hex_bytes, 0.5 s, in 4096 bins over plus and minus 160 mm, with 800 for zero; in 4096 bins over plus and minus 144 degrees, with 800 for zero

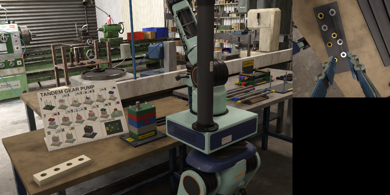R 230 494 1504, -1 100 -1, -34 1 94, 31. Base. Camera 608, -1 27 96, 100 5 0

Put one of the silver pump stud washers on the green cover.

732814A168007FE808C61800800800
